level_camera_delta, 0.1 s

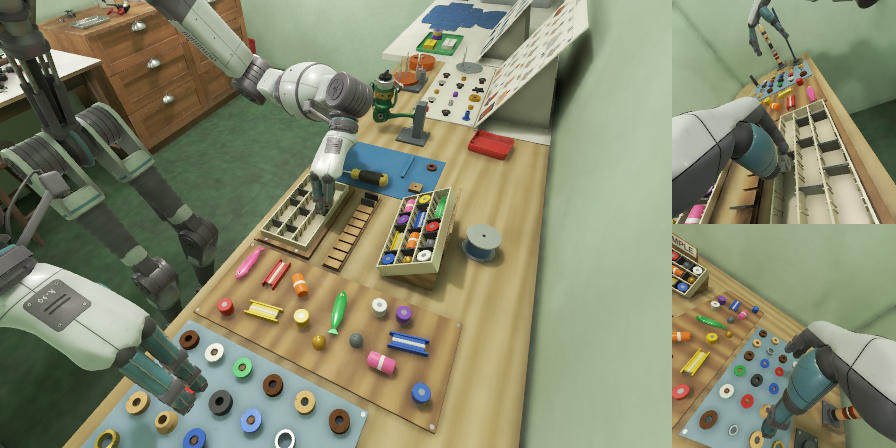R -246 411 162, 0 100 0, 89 0 -45, 119, tips 21 -14 152, 30 130 154, 6 130 155. L -45 547 585, -9 98 -16, 20 17 96, 0, tips 21 -45 153, 24 -74 155, 9 -54 84. Base. Camera 582, -2 73 69, 100 3 0

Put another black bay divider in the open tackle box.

R500500500t500500500i500500500m500500500 L517479503500500500502t501503500i500500499m500500504 B500500500
